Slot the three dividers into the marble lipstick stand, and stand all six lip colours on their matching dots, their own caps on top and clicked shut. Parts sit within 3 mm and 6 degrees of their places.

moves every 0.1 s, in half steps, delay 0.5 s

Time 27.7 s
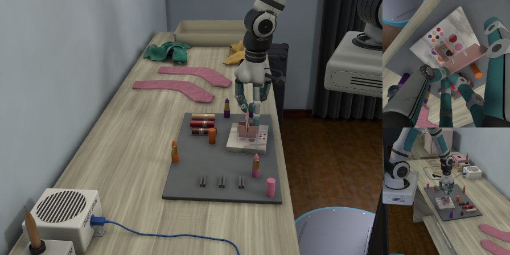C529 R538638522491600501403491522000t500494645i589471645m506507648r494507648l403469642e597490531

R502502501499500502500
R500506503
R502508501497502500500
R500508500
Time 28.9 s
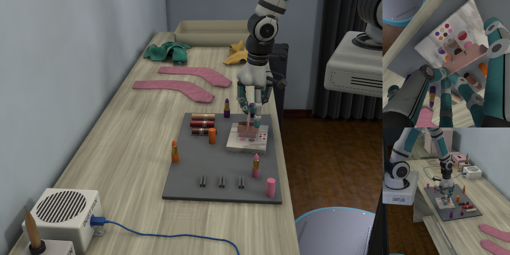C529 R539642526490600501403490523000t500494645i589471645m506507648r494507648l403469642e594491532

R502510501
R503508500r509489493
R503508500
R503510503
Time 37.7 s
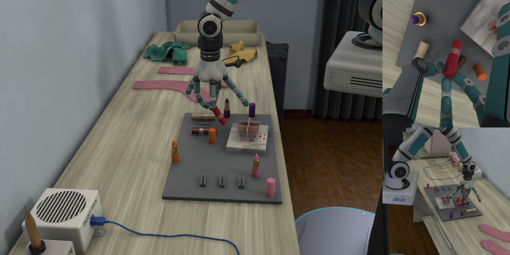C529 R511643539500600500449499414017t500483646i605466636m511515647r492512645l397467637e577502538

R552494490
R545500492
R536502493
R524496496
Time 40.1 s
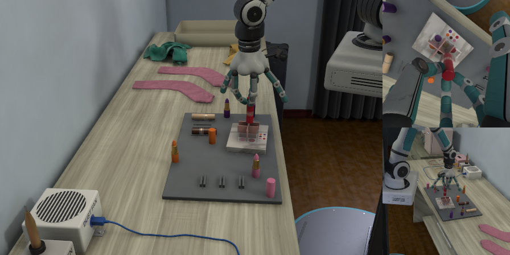C529 R537630513503600500453502412015t500483646i596469642m510514646r493510645l407470644e599489529

R503508500501500498500
R501518498503500500500
R500526500
R502528501
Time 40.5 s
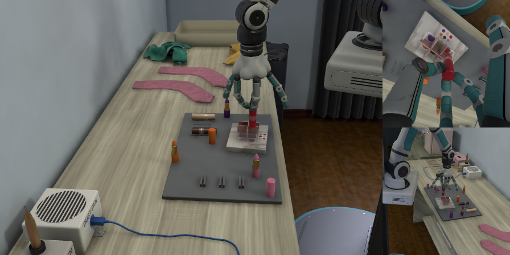C529 R538631511503600500453501411015t500483646i592470644m511514646r493510645l410471645e599489528

R502532501500500500500
R502532501
R503528500
R503520500
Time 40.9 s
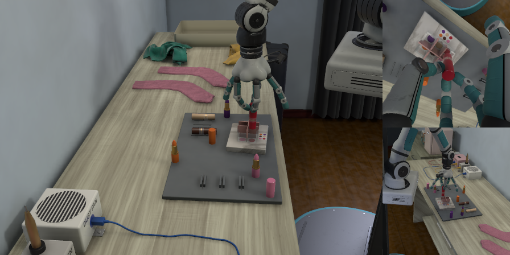C529 R538633511504600501453502412015t500483646i590470645m511514646r493510645l409471645e597490527

hold
R502500501
hold
hold
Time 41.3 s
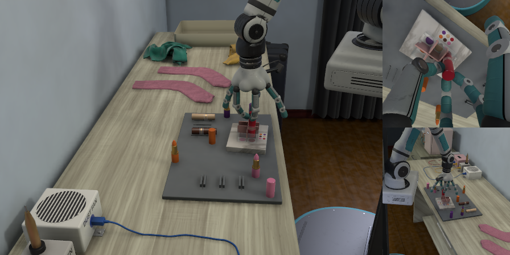C529 R537640511504600501454503411015t500483646i590470645m511514646r493510645l409471645e591493525

R502500501t500502499m499497499r501500500
Rt500501500m500499500r500499500
Rt500499500m500501500r500501500
R504500501m501501500r499501500
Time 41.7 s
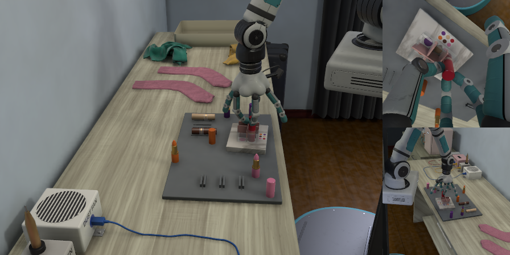C529 R537643511504600501454503411015t500483646i590470645m511514646r493510645l409471645e589494525

Rt500499500
Rt500498500m501501500r499502500
Rt500495500m503503500r497504500
Rt500496500
Rt500498500i511497494m501502500r496505501l489496494
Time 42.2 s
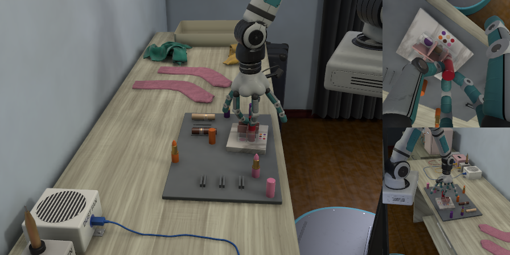C529 R537643511504600501454503411017t500482647i590470645m511514647r493510645l409471645e589495525

R502494501i513496492m500501500l487496492
R499476504i513496492r498503501l488496492
R494460511i510497492m500501500r498502501l491497493
R479458526i509497492l490497492
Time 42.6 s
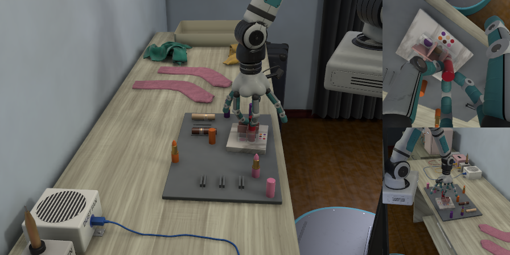C529 R538643511504600501454503411021t500479647i590470645m512516647r491512645l409471645e589495525

R462470544500498500500i504499496l492497493
R447490560i504499497
R439510569500498503500
R435524574500496503500
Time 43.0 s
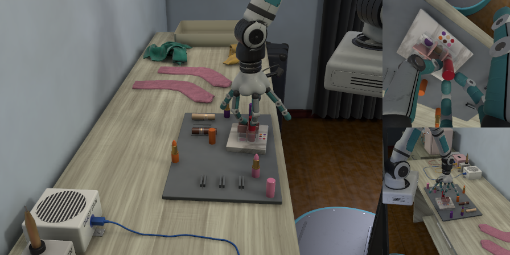C529 R537641511504600501454503411028t500477647i602467638m514518647r488517646l398467638e590494525

R435528574i504499497
R435528574500498503500i504499496
R437528572500498503500i504499496
R437528572500498503500
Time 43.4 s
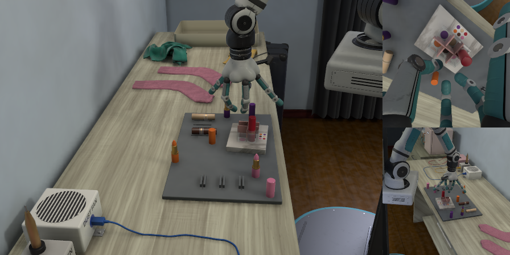C529 R531635517504600501454502411030t500477647i606465635m514519647r487518646l389464631e590493529

R437528572500498503500
R438526571500498503500
R446526564500498503500
R461526545500498503500
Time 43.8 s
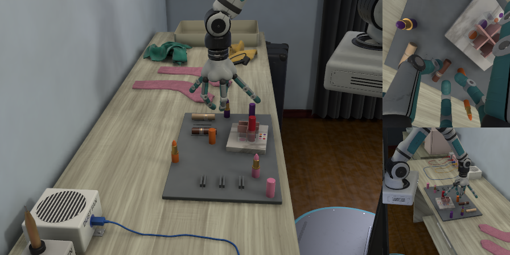C529 R515641535503600500456501410030t500477647i610464632m514519647r487518646l388463629e579500535

R479522526
R491510511
hold
R503496500500500503500
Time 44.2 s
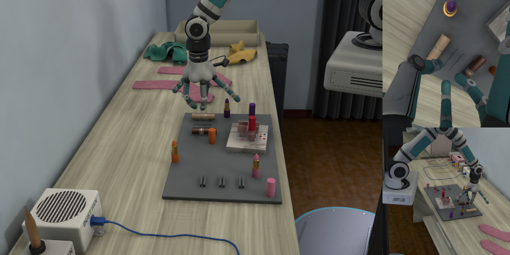C529 R500648550502600500458501409030t500477647i613464629m514519647r487518646l388463629e568510543

R503498500
hold
hold
R503500500
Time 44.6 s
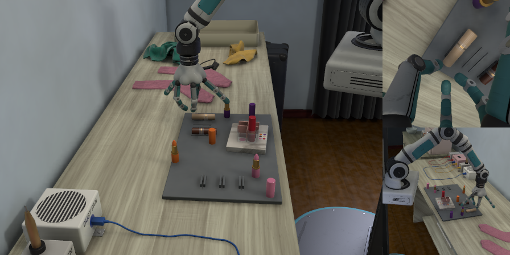C529 R494652556501600500459500409030t500477647i613464629m514519647r486518646l388463629e564516546

R503512500
R503524500
R503530500
R503528500
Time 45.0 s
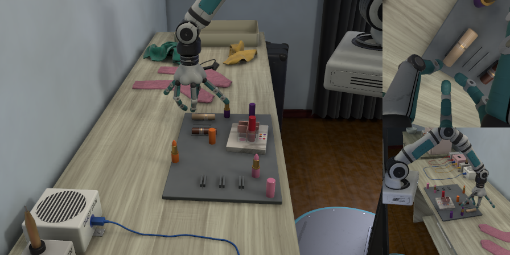C529 R494652556500600500459500409030t500477647i613464629m514519647r486518646l388463629e564516546

R503524500
R503520500
R502510501
R502502501
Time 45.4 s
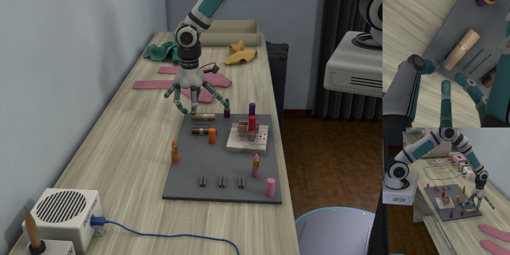C529 R494656556500600500459500409030t500477647i613464629m514519647r486518646l388463629e563517546

hold
Rt500502500m499498500r501499500
Rt500505500m497496500r503497500
Rt500505500m497496500
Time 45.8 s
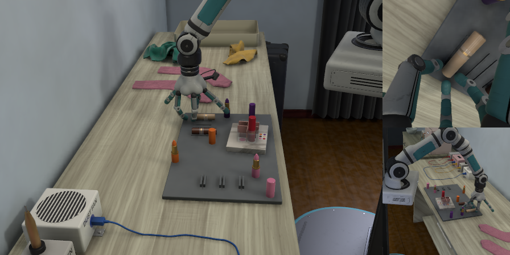C529 R494661556500600500459500409030t500477647i613464629m514519647r486518646l388463629e560521547

Rt500505500m497496500r503496500
Rt500502499i499500501m498498499r501499499
Rt500502498i496501504r501499499l504501503
Rt500504498i495501505m498497498r501498499l506502505
Ri494502505
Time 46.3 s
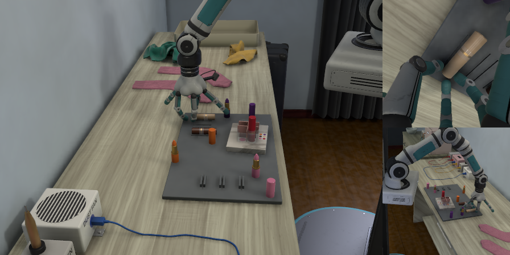C529 R494662556500600500459500409024t500480647i613464629m512517647r488517646l388463629e560521547

Ri497501502l504501503
Ri499500501m498496498l504501503
Rt500502499i497501502
R503494500l502501502
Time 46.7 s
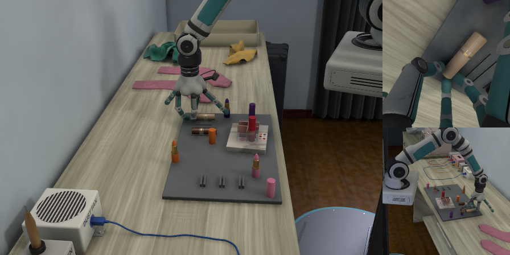C529 R494662556500600500459500409020t500482646i612464630m511515647r490514646l389464630e560521547

R503478500i498501501
R502456501i499500501
R502438501
R504430501
R504426498
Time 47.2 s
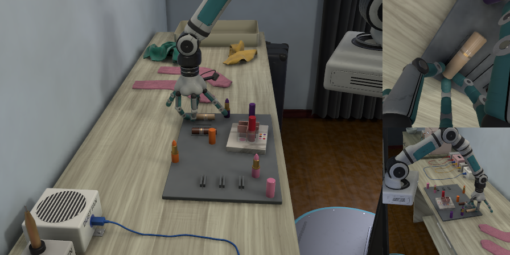C529 R494662556500600500459500409018t500483646i607465634m511515647r491513645l395466636e560521547

R508428493500502500500
R516436480500504500500
R527452463500508500500
R538490446501512498500
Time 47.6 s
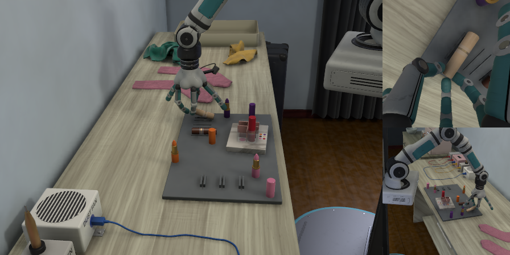C529 R494654556500600500459500409018t500483646i604466636m511515647r491513645l396466637e563516546

R545524438501512498500
R536536452498510499500
R521530474
R510518490
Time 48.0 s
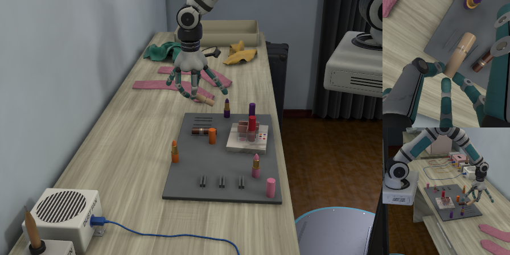C529 R496639554499600500457500410018t500483646i604466637m510515647r491513645l396466637e571508544

R505504497500502500500
R503498500
hold
R502500501
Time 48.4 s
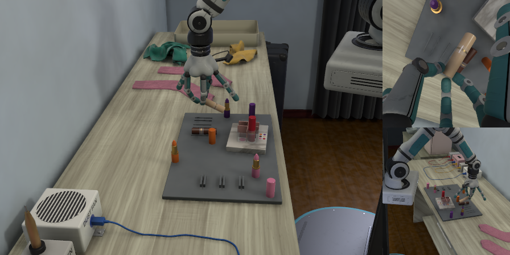C529 R503641543500600501450501413018t500483646i604466637m510515647r491513645l396466637e574505539

R508516499
R517532498499498502500
R521534496
R520526498
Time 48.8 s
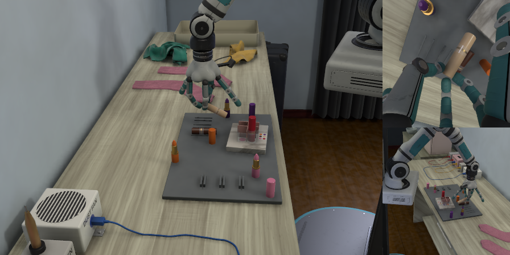C529 R505644541500600500449500414018t500483646i604466637m510515647r491513645l396466637e573505539

R515514497
R518502497
R522484495
R528468494
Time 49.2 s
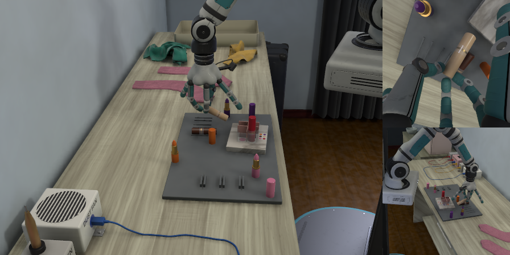C529 R506648541500600500449500414018t500483646i604466637m510515647r491513645l396466637e571507539

R536464493i501500499m500495498
R542468493
R546476491
R548484488i499500500m500496499
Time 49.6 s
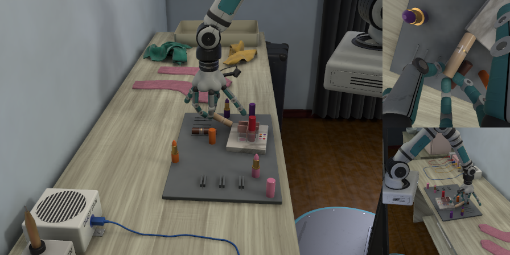C529 R509652540500600500450500414018t500483646i604466637m510515647r491513645l396466637e571507538

R550492489
R549498491
R540502491
R531504494
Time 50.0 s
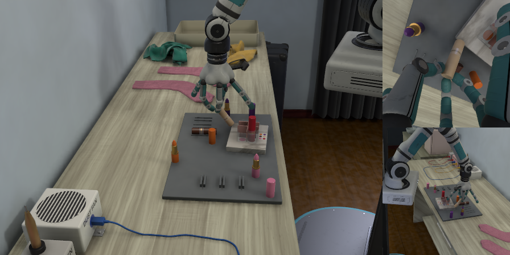C529 R516645539499600500449500414018t500483646i604466637m510515646r491513645l396466637e578501538

R518496497
R511486499
R506482499
R506482499
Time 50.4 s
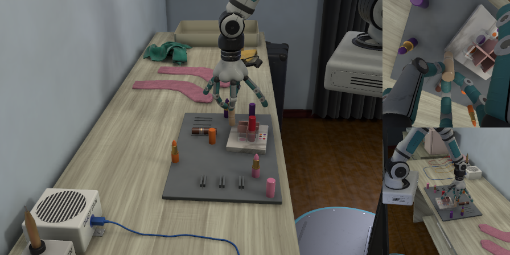C529 R526643536499600500450500414018t500483646i603466637m511515647r491513645l396466637e584496536

R504488501
hold
hold
R503498500
